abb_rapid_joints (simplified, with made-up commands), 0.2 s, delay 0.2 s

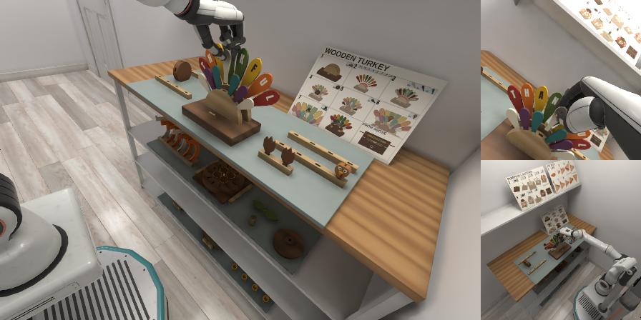R joints -4 -11 106 12 29 -30, 662 98 1102, 41 8 -91, 88 21 42, 0, tips 25 75 170, 31 95 179, 5 95 178, -14 57 94, -31 56 85. Torso joints 335. Base. Camera 253 -458 1297, 54 54 -65, 77 -62 12
MoveAbsJ [-3.9,-10.7,105.6,11.5,28.9,-29.7], v10, fine, tool0;
g_MoveTo 0.0;
Set_thumb [24.6,74.7,169.9];
Set_index [30.6,95.2,178.9];
Set_middle [4.9,94.6,177.8];
Set_ring [-14.0,57.2,94.0];
Set_little [-30.6,55.7,85.0];
Set_torso [334.5];
Set_base [0.0,0.0,0.0];

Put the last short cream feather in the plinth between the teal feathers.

MoveAbsJ [-3.8,-10.9,106.4,12.1,28.2,-29.2], v20, fine, tool0;
g_MoveTo 0.5;
Set_thumb [25.9,85.4,164.7];
Set_index [30.0,84.8,176.6];
Set_middle [5.2,90.1,176.4];
Set_ring [-14.1,57.3,94.2];
Set_little [-30.4,55.7,85.0];
Set_base [0.1,0.2,0.0];
